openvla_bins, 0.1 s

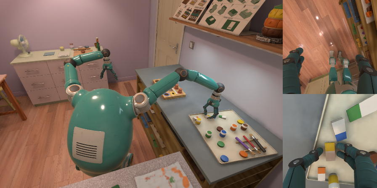R 523 162 1139, -9 88 47, 54 44 -72, 33, tips 0 -26 146, 12 24 147, -12 24 146. L -299 -151 1360, -1 83 56, 98 13 -17, 126, tips 0 75 145, 12 -74 147, -12 -74 147. Base. Camera 796, 1 -83 -56

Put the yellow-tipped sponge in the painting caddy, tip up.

128 128 128 128 128 128 45 128 129 128 128 128 128 128 128 128 128 128 128 128 128 128 255 128 128 128 128 128 128 128 128 128 128 128 128
